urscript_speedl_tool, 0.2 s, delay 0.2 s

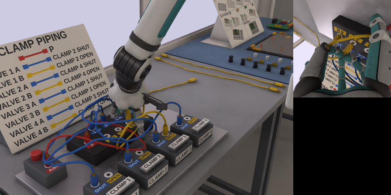R -63 464 860, -11 79 61, -98 -1 -18, 2, tips 0 -8 133, 97 -31 141, 5 8 133, -6 7 133, -102 -33 138. Base. Camera 558, 0 45 89, 100 1 0

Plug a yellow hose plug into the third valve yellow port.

speedl(in_tool([0.021, -0.002, -0.017, 0.00, 0.00, 0.00]), a=5)
rq_move(255)
set_thumb([0.000, -0.015, 0.012])
set_index([0.008, -0.006, -0.005])
set_middle([0.009, 0.013, 0.011])
set_ring([-0.008, 0.010, 0.012])
set_little([0.000, 0.000, 0.000])
set_base([0.000, 0.000, 0.00])
